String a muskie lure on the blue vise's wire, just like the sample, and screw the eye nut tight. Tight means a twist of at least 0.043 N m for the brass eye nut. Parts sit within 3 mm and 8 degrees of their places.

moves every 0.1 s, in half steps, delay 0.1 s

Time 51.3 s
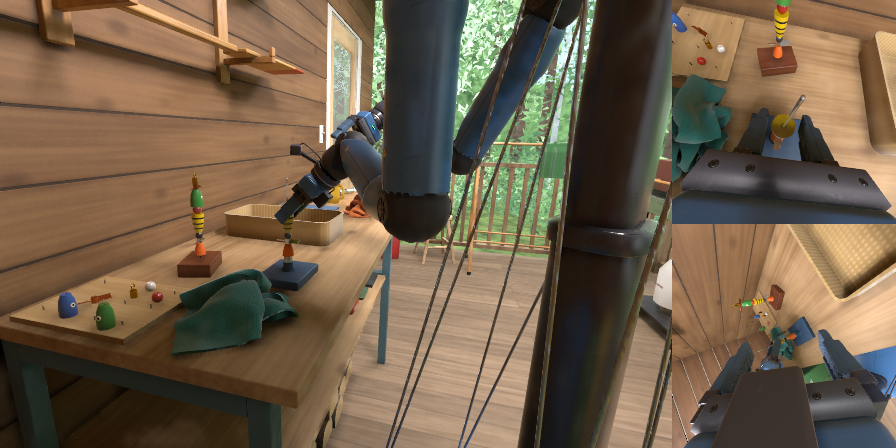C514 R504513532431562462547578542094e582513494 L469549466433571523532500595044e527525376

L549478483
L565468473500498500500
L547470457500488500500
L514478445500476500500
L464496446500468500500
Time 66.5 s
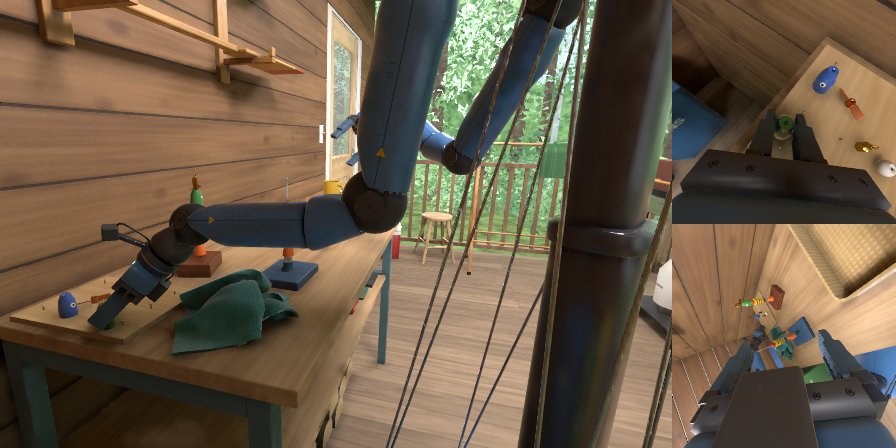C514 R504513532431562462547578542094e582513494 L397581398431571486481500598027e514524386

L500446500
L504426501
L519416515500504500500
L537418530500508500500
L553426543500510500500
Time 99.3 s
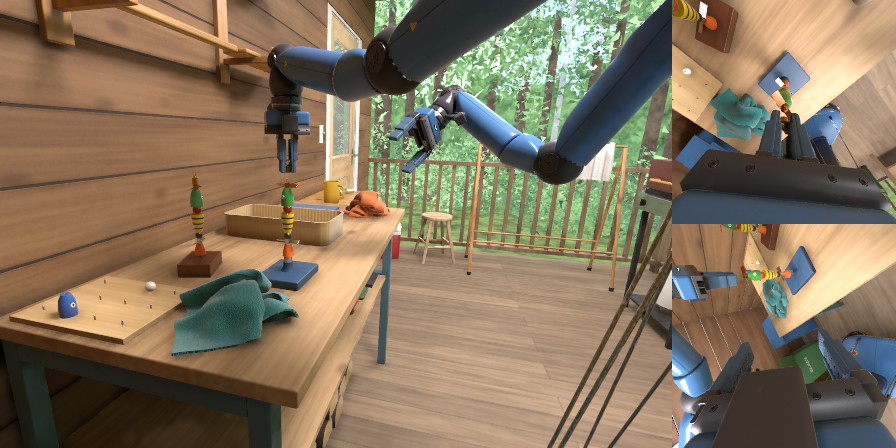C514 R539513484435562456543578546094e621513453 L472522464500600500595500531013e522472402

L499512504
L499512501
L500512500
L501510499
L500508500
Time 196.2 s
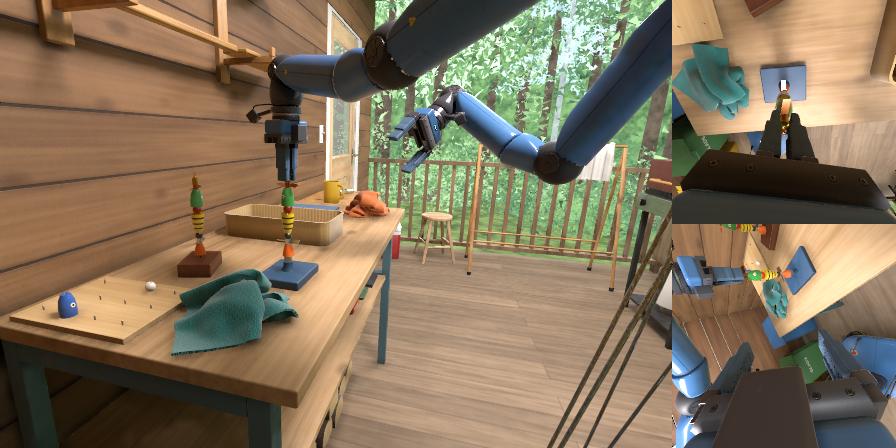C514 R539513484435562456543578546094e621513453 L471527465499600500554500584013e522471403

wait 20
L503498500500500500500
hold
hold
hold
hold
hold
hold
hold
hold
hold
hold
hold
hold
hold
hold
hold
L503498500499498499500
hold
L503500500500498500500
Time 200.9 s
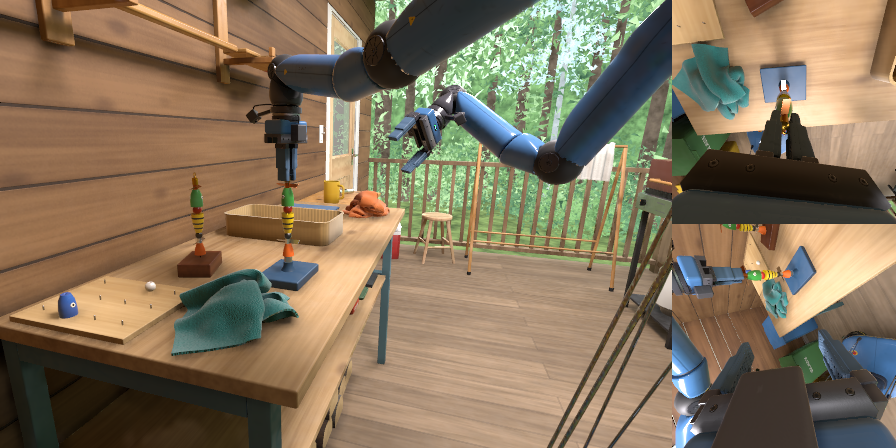C514 R539513484435562456543578546094e621513453 L471527465500600500554500584013e522470403

hold
hold
hold
hold
L503498500500502500500
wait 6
L503498500500498500500
hold
hold
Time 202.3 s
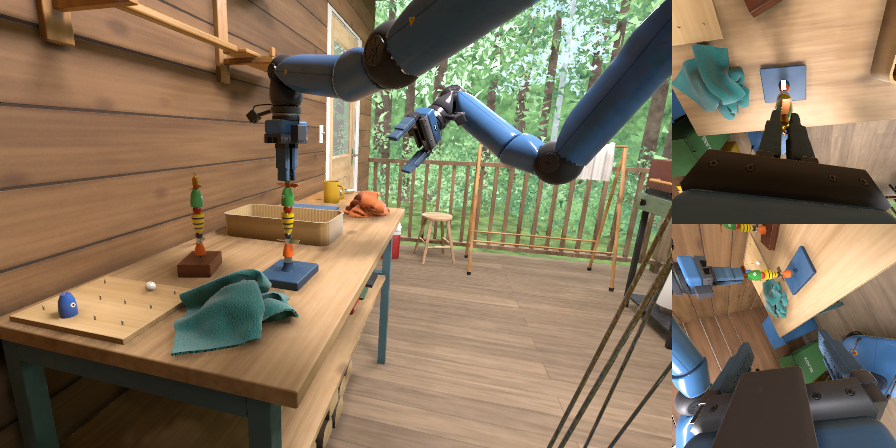C514 R539513484435562456543578546094e621513453 L471527465500600500554500584013e522470403

hold
hold
hold
L503498500500498500500
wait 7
L503498500500500500500
hold
L503498500500502500500
hold
hold
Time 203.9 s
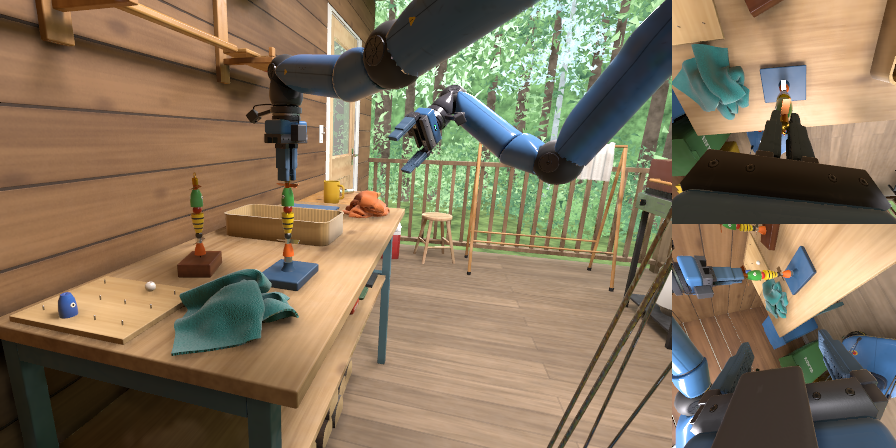C514 R539513484435562456543578546094e621513453 L471527465500600500554500584013e522470403

hold
L503498500500498500500
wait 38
L503498500500498500500
hold
hold
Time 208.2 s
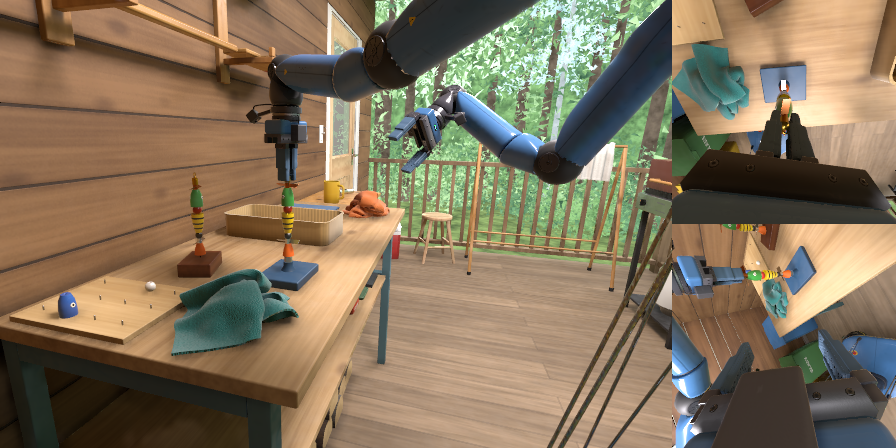C514 R539513484435562456543578546094e621513453 L471527465500600500554500584013e522470403

hold
hold
hold
hold
hold
L503498500500500500500
hold
hold
hold
L503498500500502500500
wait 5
L503498500500498500500
hold
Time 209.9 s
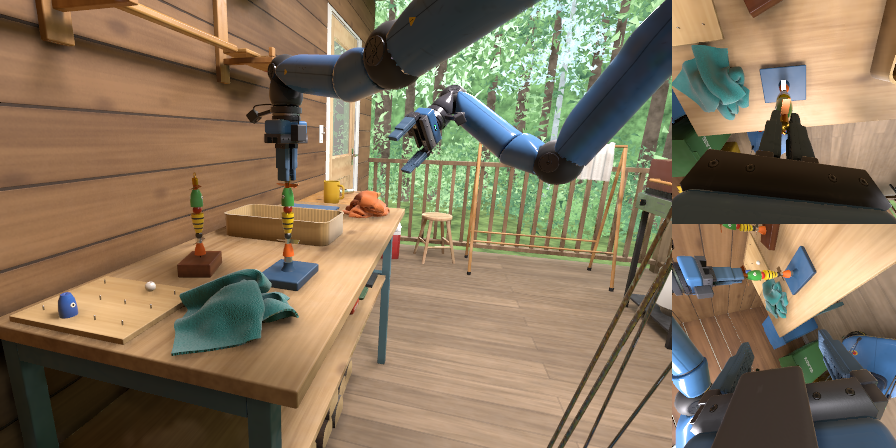C514 R539513484435562456543578546094e621513453 L471527465500600500554500584013e522470403

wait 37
L503498500500498500500
hold
hold
hold
hold
hold
hold
L503498500500500500500
hold
hold
hold
L503498500500502500500
hold
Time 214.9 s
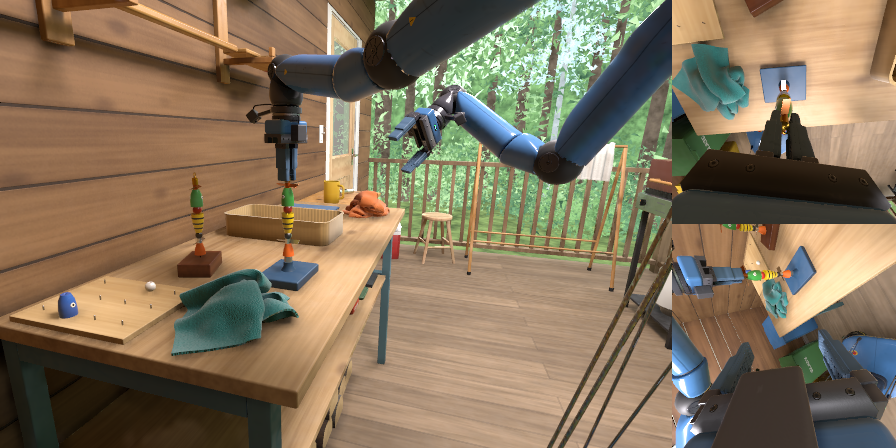C514 R539513484435562456543578546094e621513453 L471527465500600500554500584013e522470403

hold
hold
hold
hold
L503498500500498500500
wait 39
L503498500500498500500
hold
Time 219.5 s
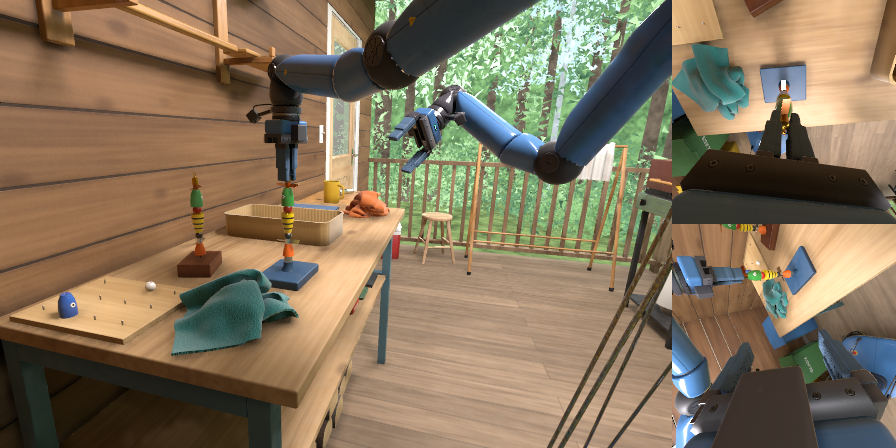C514 R539513484435562456543578546094e621513453 L471527465500600500554500584013e522470403

hold
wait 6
L503498500500502500500
hold
hold
hold
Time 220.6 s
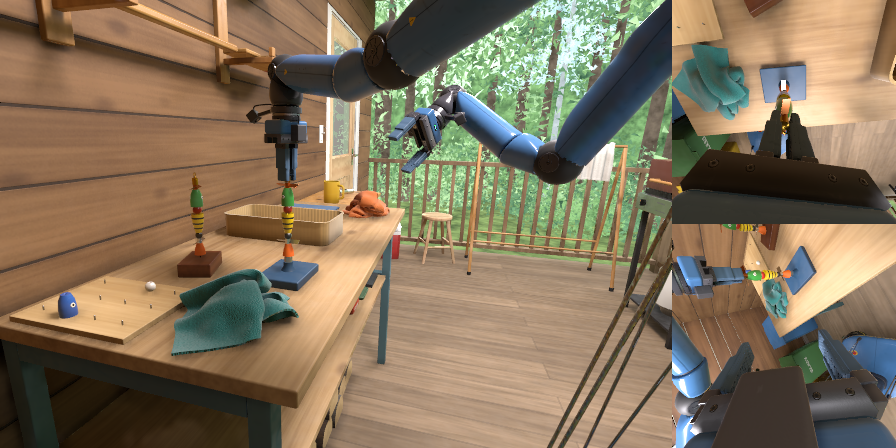C514 R539513484435562456543578546094e621513453 L471527465500600500554500584013e522470403

hold
hold
hold
L503498500500498500500
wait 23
L503498500500502500500
hold
hold
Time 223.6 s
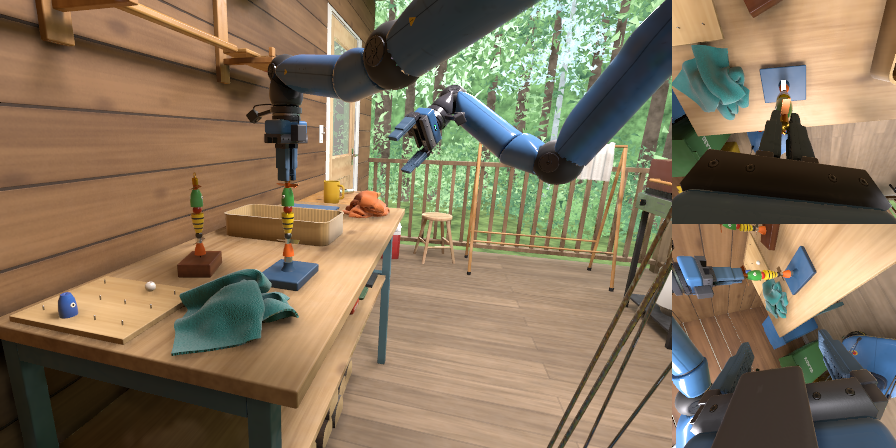C514 R539513484435562456543578546094e621513453 L471527465500600500555500584013e522471403

hold
L503498500500498500500
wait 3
L503498500500498500500
hold
hold
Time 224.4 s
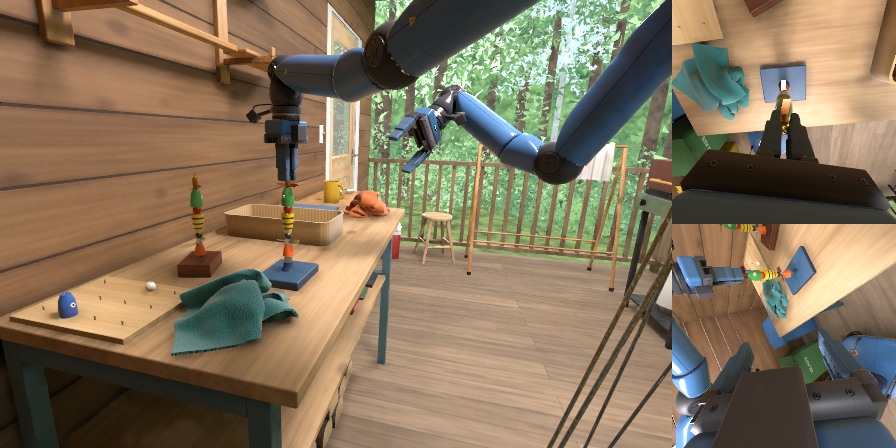C514 R539513484435562456543578546094e621513453 L471527465500600500554500584013e522471403

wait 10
L503498500500502500500
hold
hold
hold
hold
hold
hold
L503498500500498500500
hold
hold
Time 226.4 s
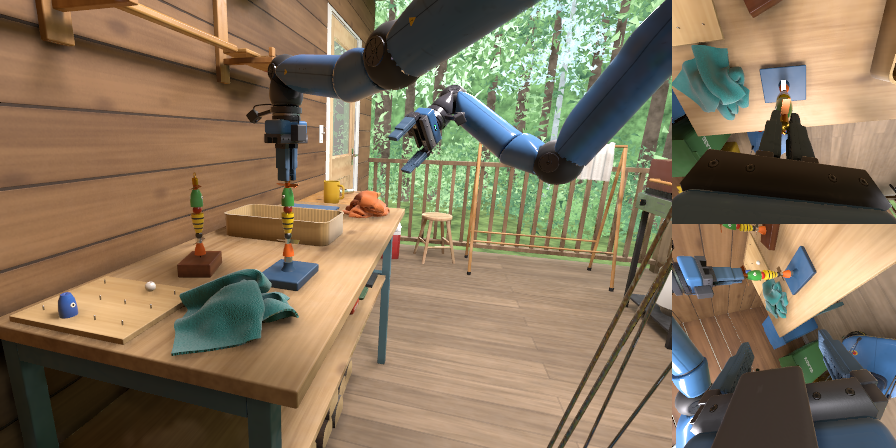C514 R539513484435562456543578546094e621513453 L471527465500600500554500584013e522471403

hold
hold
hold
hold
hold
L503498500500498500500
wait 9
L503498500500502500500
hold
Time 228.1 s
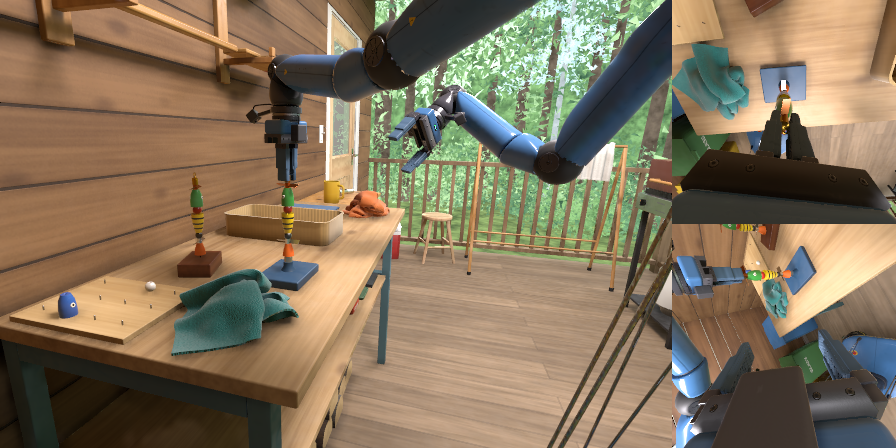C514 R539513484435562456543578546094e621513453 L471527465500600500554500584013e522471403

hold
hold
hold
hold
hold
hold
hold
hold
L503498500500498500500
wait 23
L503498500500498500500
hold
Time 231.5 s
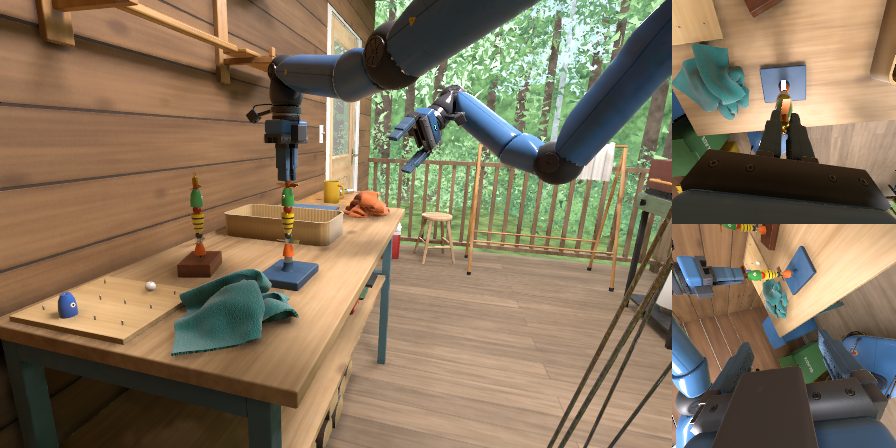C514 R539513484435562456543578546094e621513453 L471527465500600500554500584013e522471403

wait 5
L503498500500502500500
hold
hold
hold
L503498500500498500500
hold
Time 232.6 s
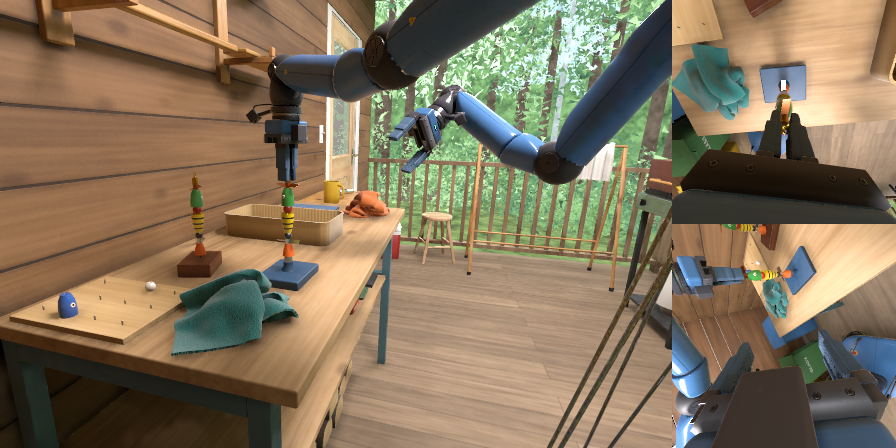C514 R539513484435562456543578546094e621513453 L471527465500600500554500584013e522471403

hold
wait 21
L503498500500502500500
hold
hold
hold
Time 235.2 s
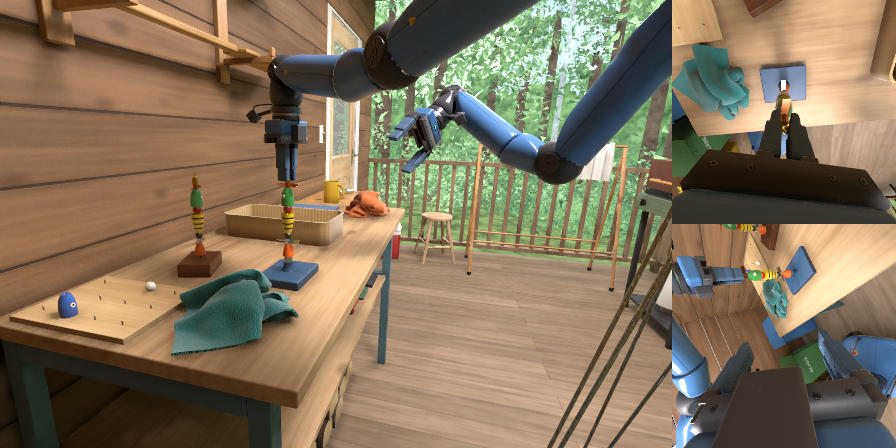C514 R539513484435562456543578546094e621513453 L471527465500600500555500584013e522471403

hold
hold
L503498500500498500500
hold
hold
hold
L503498500500498500500
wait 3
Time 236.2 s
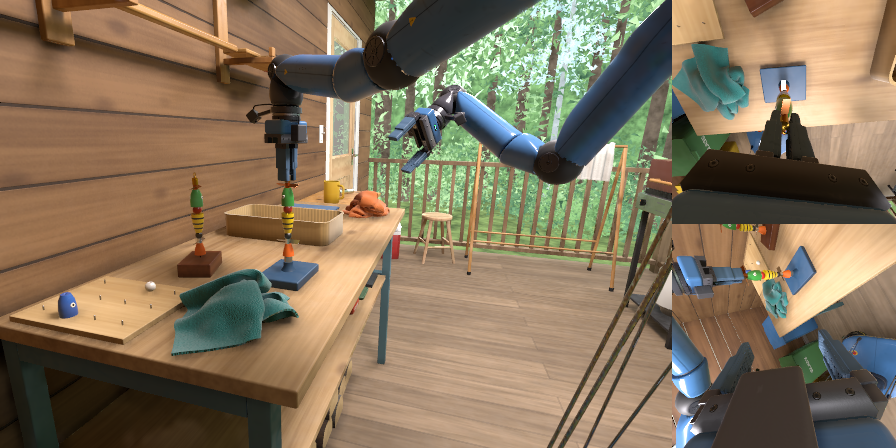C514 R539513484435562456543578546094e621513453 L471527465500600500554500584013e522471403

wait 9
L503498500500502500500
hold
hold
L503498500500498500500
hold
hold
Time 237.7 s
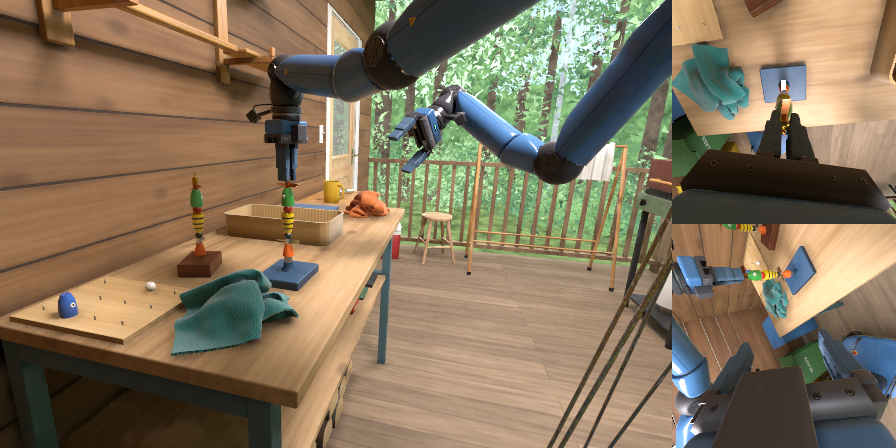C514 R539513484435562456543578546094e621513453 L471527465500600500554500584013e522471403

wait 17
L503498500500498500500
hold
hold
hold
hold
hold
hold
hold
hold
hold
L503498500500502500500
hold
hold
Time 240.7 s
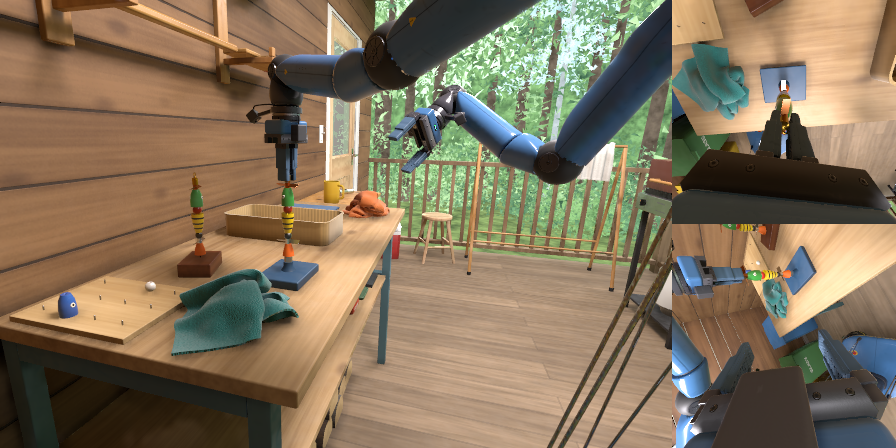C514 R539513484435562456543578546094e621513453 L471527465500600500554500584013e522471403

hold
hold
hold
hold
hold
hold
hold
L503498500500498500500
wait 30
L503498500500502500500
hold
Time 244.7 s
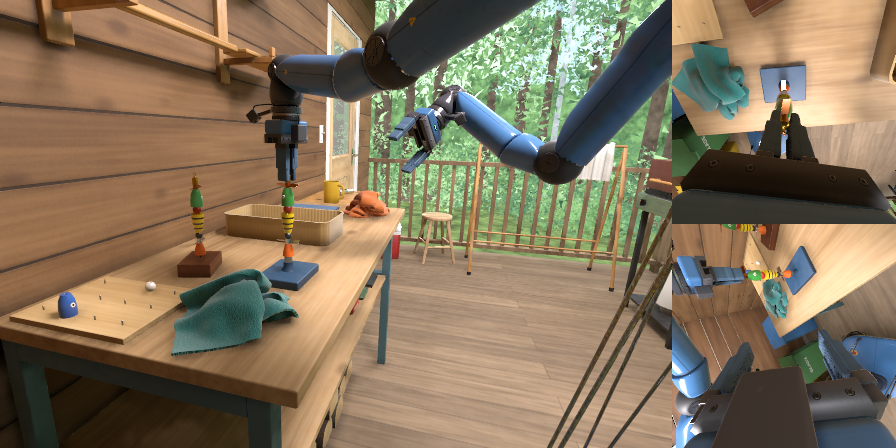C514 R539513484435562456543578546094e621513453 L471527465500600500554500584013e522471403

hold
hold
L503498500500498500500
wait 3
L503498500500498500500
hold
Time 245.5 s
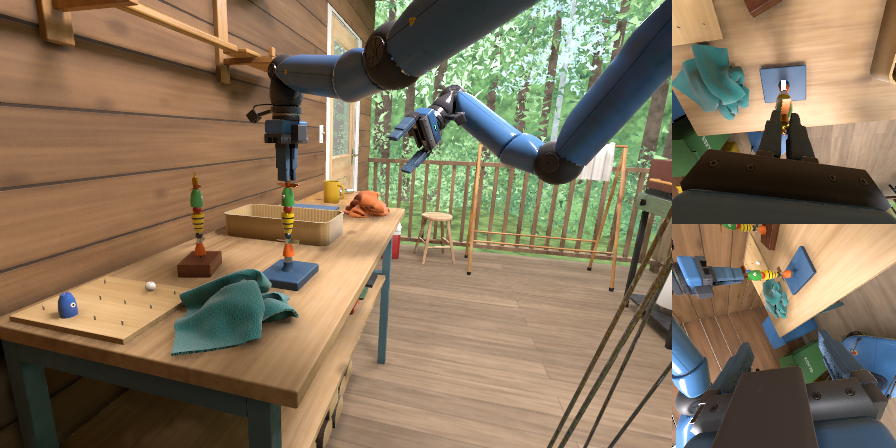C514 R539513484435562456543578546094e621513453 L471527465500600500554500584013e522471403

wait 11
L503498500500502500500
hold
hold
hold
hold
hold
hold
L503498500500498500500
hold
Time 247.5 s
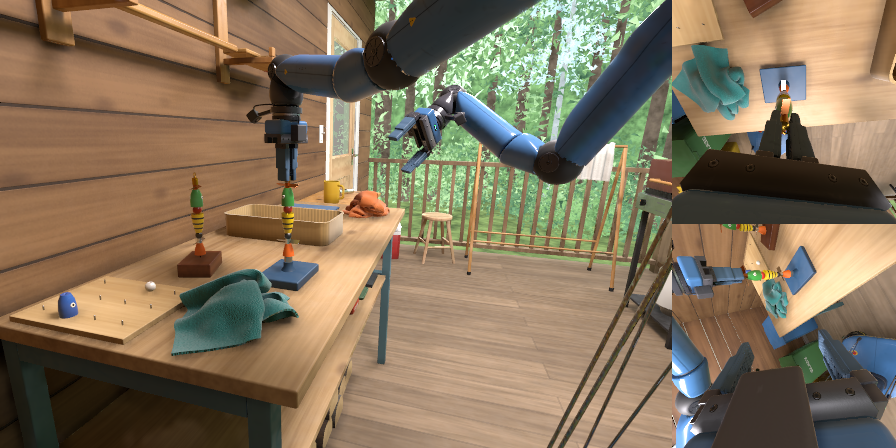C514 R539513484435562456543578546094e621513453 L471527465500600500555500584013e522471403

hold
hold
hold
hold
hold
hold
hold
L503498500500498500500
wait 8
L503498500500502500500
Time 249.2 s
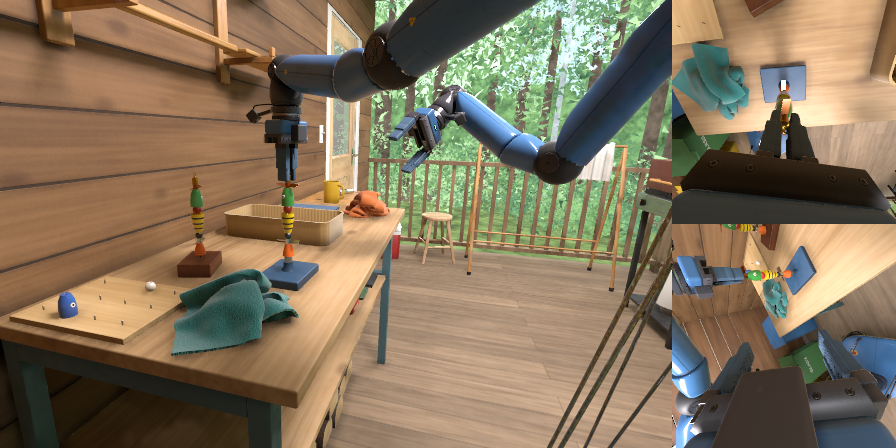C514 R539513484435562456543578546094e621513453 L471527465499600500554500584013e522471403

hold
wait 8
L503498500500498500500
hold
hold
hold
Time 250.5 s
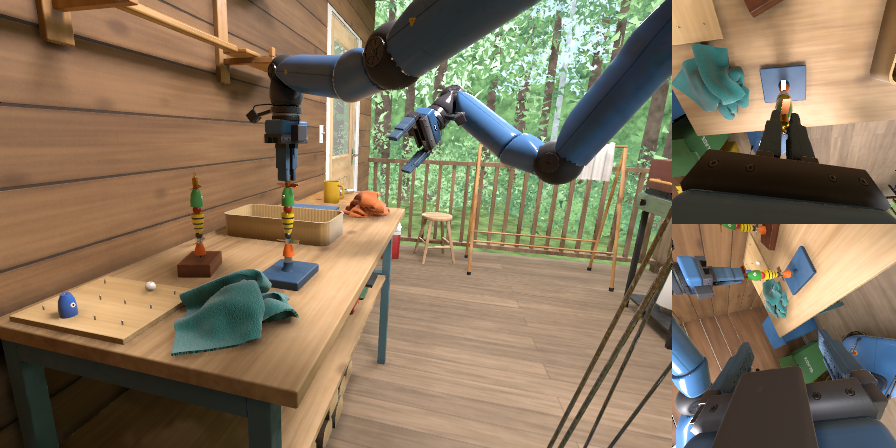C514 R539513484435562456543578546094e621513453 L471527465499600500554500584013e522471403

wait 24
L503498500500498500500
hold
hold
hold
hold
hold
hold
hold
L503498500500502500500
hold
hold
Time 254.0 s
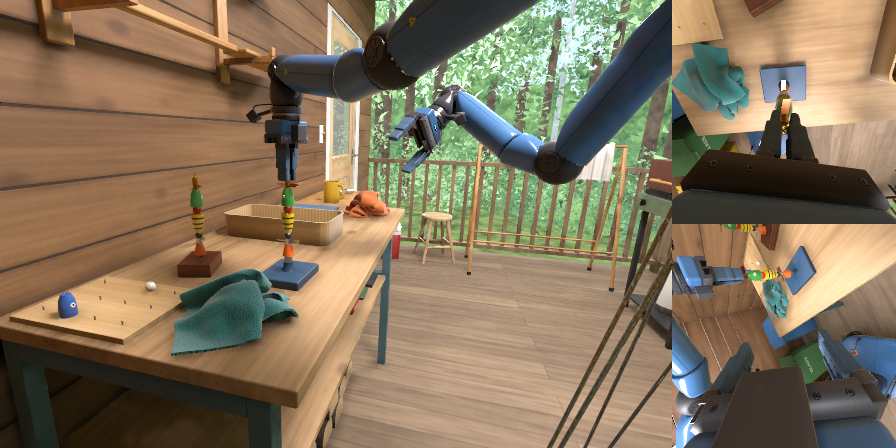C514 R539513484435562456543578546094e621513453 L471527465499600500554500584013e522471403

hold
hold
hold
hold
hold
hold
hold
hold
hold
hold
hold
hold
hold
L503498500500498500500
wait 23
L503498500500502500500
hold
hold
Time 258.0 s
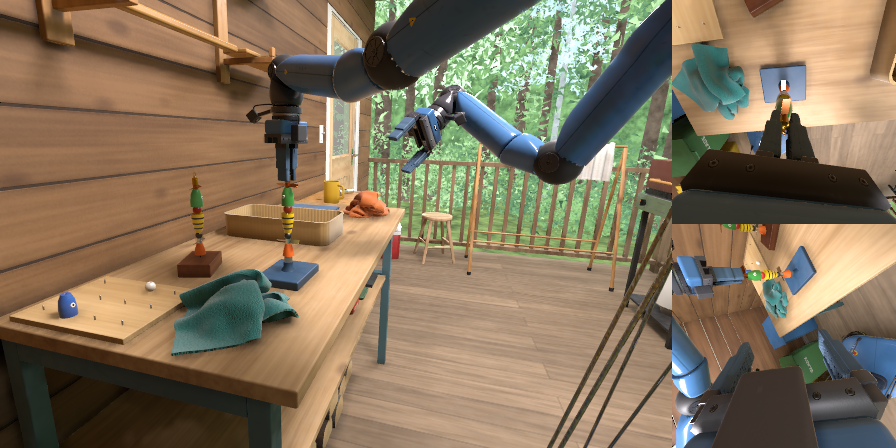C514 R539513484435562456543578546094e621513453 L471527465499600500554500584013e522471403

hold
hold
hold
hold
L503498500500498500500
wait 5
L503498500500498500500
hold
hold
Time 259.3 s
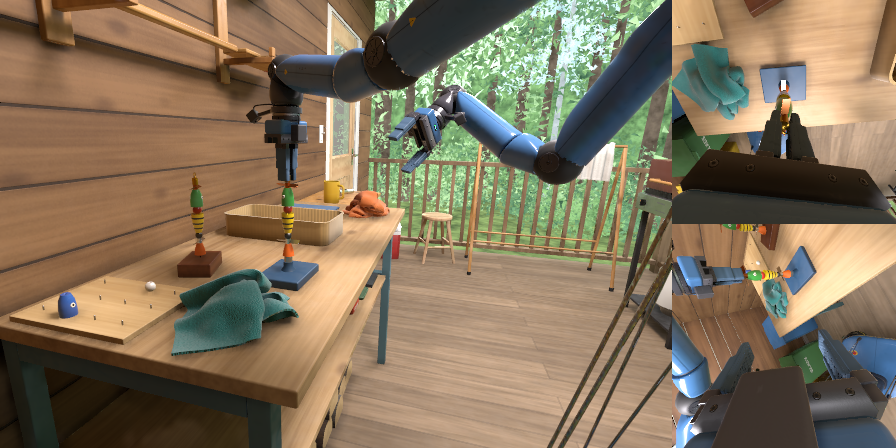C514 R539513484435562456543578546094e621513453 L471527465499600500554500584013e522471403

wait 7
L503498500500502500500
hold
hold
hold
L503498500500498500500
hold
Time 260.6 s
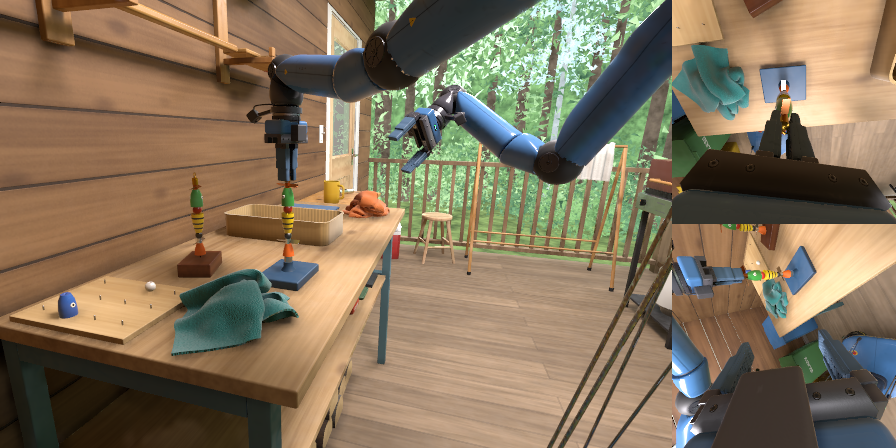C514 R539513484435562456543578546094e621513453 L471527465499600500554500584013e522471403

hold
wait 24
L503498500499498499500
hold
hold
L501498501500500500500
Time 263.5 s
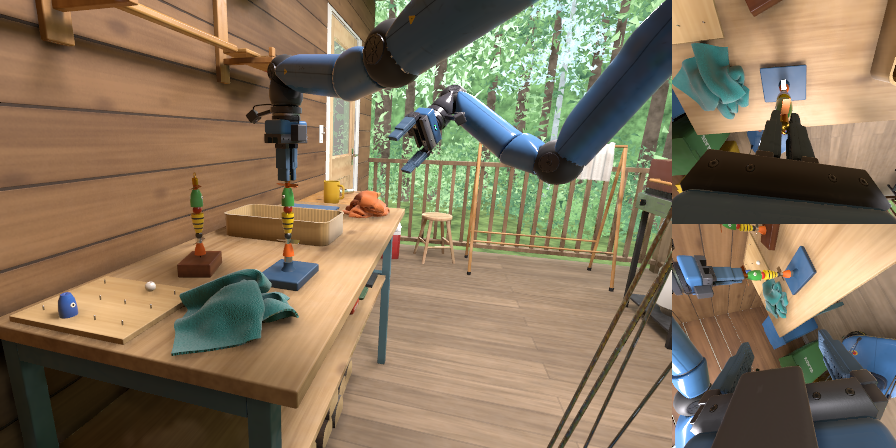C514 R539513484435562456543578546094e621513453 L471527465500600500553500585013e522470403

hold
hold
hold
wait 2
L503498500500502500500
hold
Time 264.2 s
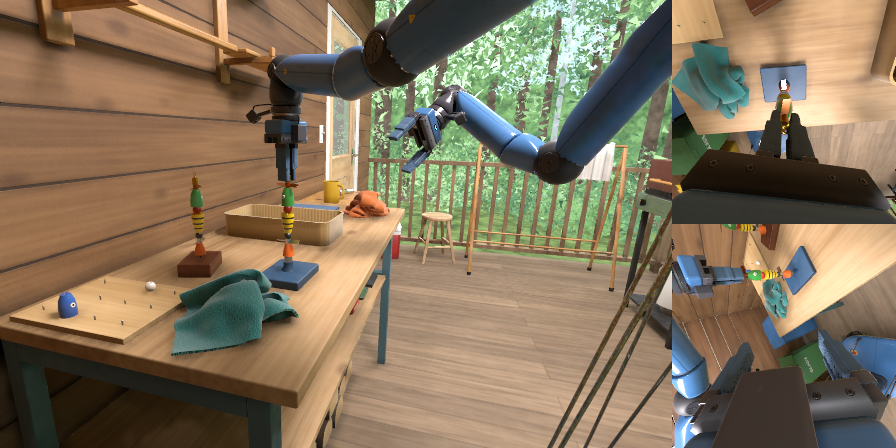C514 R539513484435562456543578546094e621513453 L471527465500600499554500584013e522470403

hold
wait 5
L501498501500498500500
hold
hold
hold
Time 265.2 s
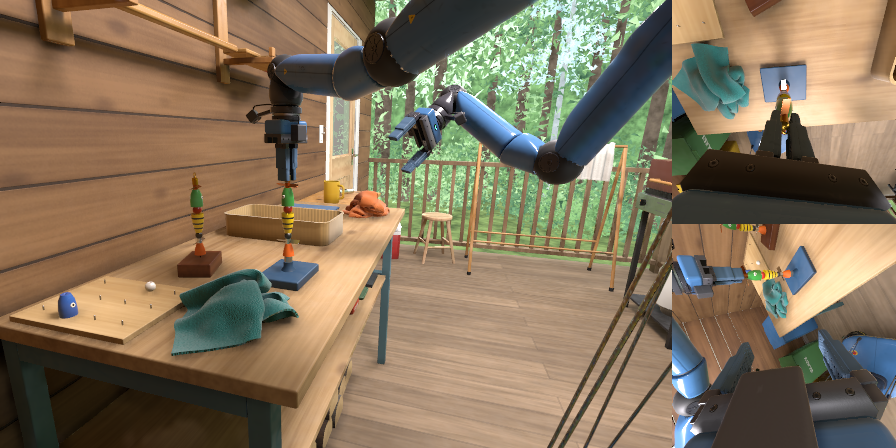C514 R539513484435562456543578546094e621513453 L471527465500600499554501584013e522470403

hold
hold
hold
hold
hold
L501500501500502500500
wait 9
L501498501500498500500
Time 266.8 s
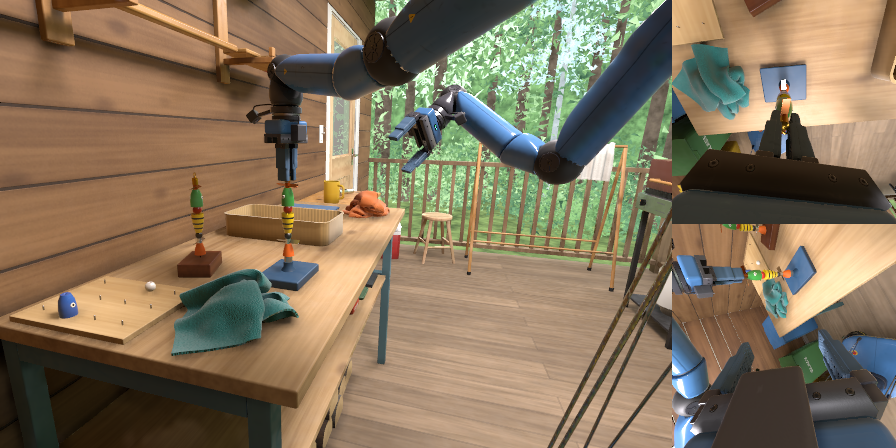C514 R539513484435562456543578546094e621513453 L471527465500600499554500584013e522469404

hold
hold
hold
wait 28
L501500501501502501500
hold
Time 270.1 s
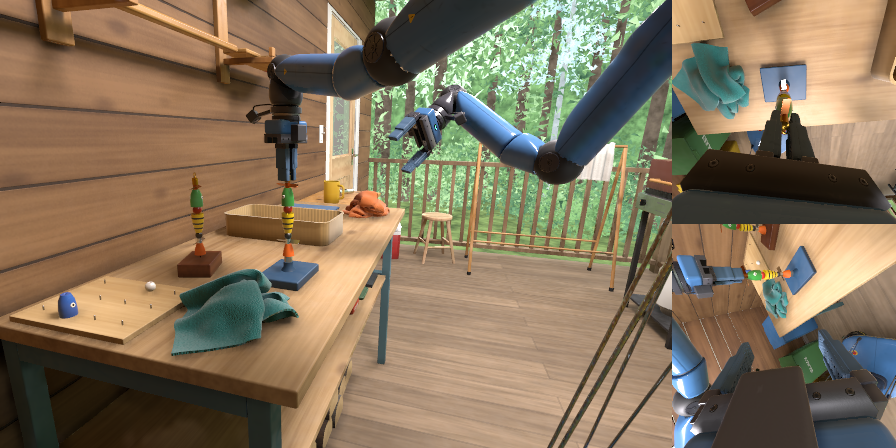C514 R539513484435562456543578546094e621513453 L471527465500600499554500584013e522469404

L501498501500500500500
hold
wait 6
L501500501500498500500
hold
hold
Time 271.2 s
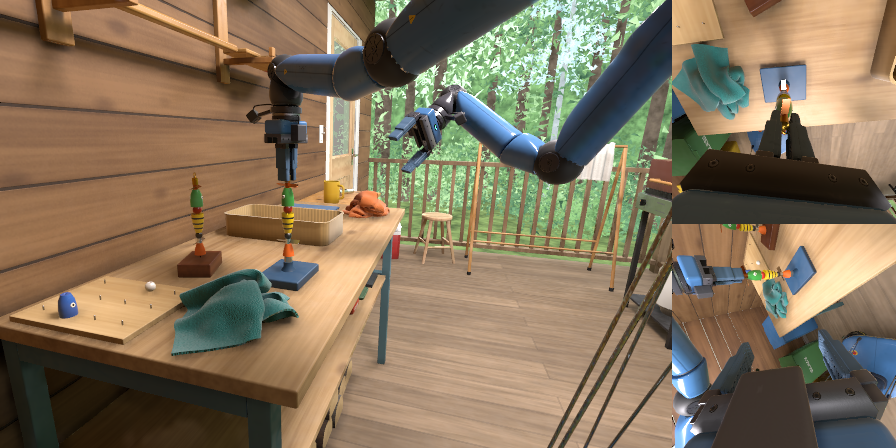C514 R539512484435562456543578546094e621513453 L471527465500600500554500584013e522470403

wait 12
L501500501500502500500
hold
hold
hold
hold
hold
hold
hold
hold
hold
L501500501500498500500
hold
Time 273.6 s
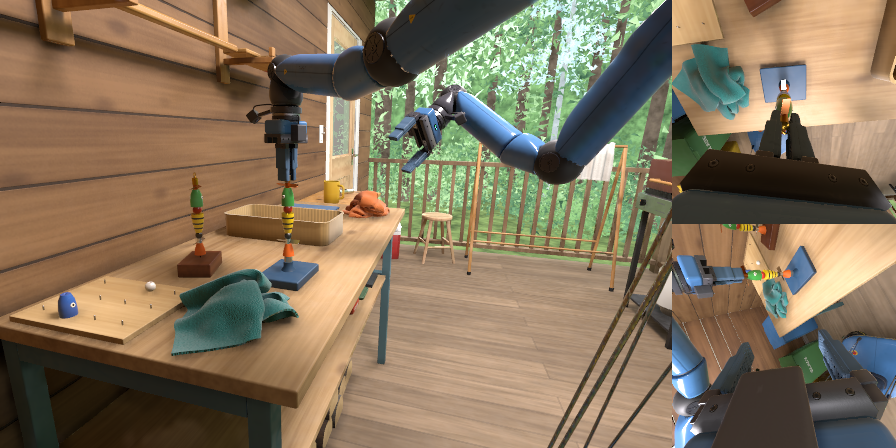C514 R539513484435562456543578546094e621513453 L471527465500600500554500584013e522470403

hold
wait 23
L501500501500502500500
hold
hold
hold
